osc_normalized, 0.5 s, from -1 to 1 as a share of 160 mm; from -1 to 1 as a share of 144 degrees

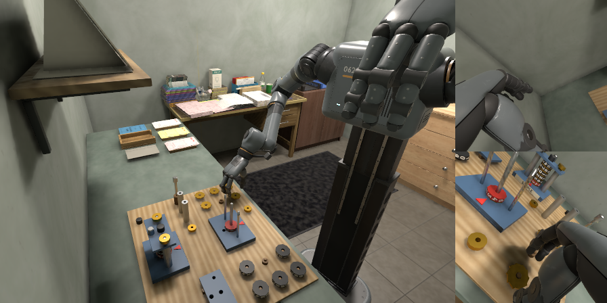R 362 -311 55, 1 1 -100, 100 -5 1, 57, tips 16 10 124, 27 84 125, 6 84 125, -13 40 67. L 580 181 586, 0 0 -100, -100 -1 0, 96, tips 17 13 122, 29 -106 123, 6 -107 125, -18 -107 121. Base. Camera 918 281 674, -57 -66 -48, -76 65 1

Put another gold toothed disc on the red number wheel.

[-0.009, 0.027, -0.112, -0.003, 0.002, 0.003, 0.03, -0.001, 0.033, 0.000, -0.001, -0.032, 0.000, 0.000, -0.032, 0.000, 0.000, 0.000, 0.000, 0.000, 0.000, 0.000, 0.000, 0.000, 0.000, -1.00, 0.000, 0.000, 0.000, 0.000, 0.000, 0.000, 0.000, 0.000, 0.000, 0.000, 0.000, 0.000, 0.000, 0.000, 0.000]
